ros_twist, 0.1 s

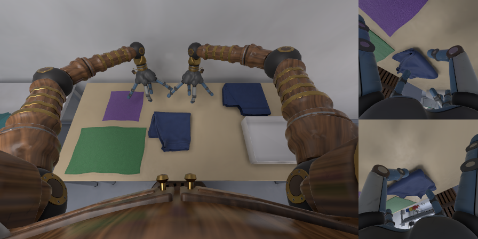R 672 -95 934, -39 5 -92, -92 -12 38, 73, tips 0 -47 178, 143 0 161, 0 46 178, -145 0 158. L 692 168 933, -36 -12 -92, 93 6 -37, 72, tips 0 46 178, 144 0 159, 0 -46 179, -145 0 158. Base. Camera 104 -1 1705, 46 -2 -89, -3 -100 0

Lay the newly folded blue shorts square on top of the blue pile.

right_twist: {linear: {x: -0.039, y: 0.008, z: -0.028}, angular: {x: 0.00, y: -0.04, z: 0.17}}
right_gripper: {position: 0.069}
right_thumb: {thumb_x: 0.000, thumb_y: 0.019, thumb_z: -0.010}
right_index: {index_x: 0.000, index_y: 0.000, index_z: 0.000}
right_middle: {middle_x: 0.000, middle_y: -0.044, middle_z: -0.002}
right_ring: {ring_x: 0.000, ring_y: 0.000, ring_z: 0.000}
left_twist: {linear: {x: -0.037, y: -0.018, z: -0.031}, angular: {x: 0.00, y: 0.00, z: 0.11}}
left_gripper: {position: 0.068}
left_thumb: {thumb_x: 0.000, thumb_y: -0.013, thumb_z: 0.007}
left_index: {index_x: 0.000, index_y: 0.000, index_z: 0.000}
left_middle: {middle_x: 0.000, middle_y: 0.000, middle_z: 0.000}
left_ring: {ring_x: 0.000, ring_y: 0.000, ring_z: 0.000}
cmd_vel: {linear: {x: 0.000, y: 0.000}, angular: {z: 0.00}}
